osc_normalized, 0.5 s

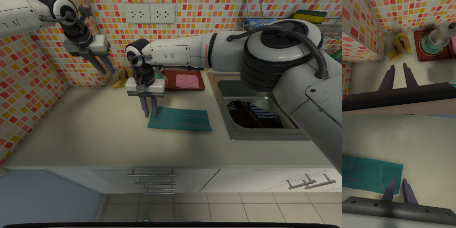R 504 87 25, 0 0 -100, 8 100 0, 25. L 663 287 139, 43 2 -90, 5 -100 0, 30. Base. Head 0 49. Camera 148 0 429, 66 0 -75, 0 -100 0

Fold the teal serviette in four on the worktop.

[-0.001, 0.001, -0.076, 0.000, 0.000, 0.000, 0.66, -0.001, 0.002, -0.002, 0.004, 0.001, 0.006, 0.53, 0.000, 0.000, 0.000, 0.000, 0.000]
